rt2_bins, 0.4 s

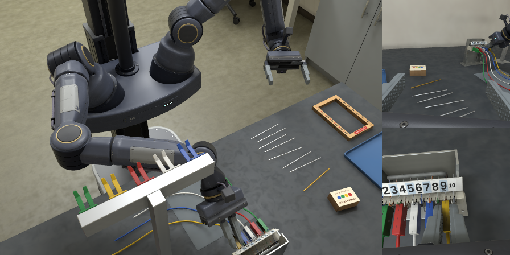R 733 -47 113, 72 0 -70, 0 -100 0, 9. L 396 401 176, 88 -48 -7, -48 -88 1, 110. Base. Camera 986 -323 936, -57 34 -75, 51 86 0

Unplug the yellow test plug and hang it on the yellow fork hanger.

0 110 128 129 128 128 128 255 128 128 128 128 128 128 0 128 128 128
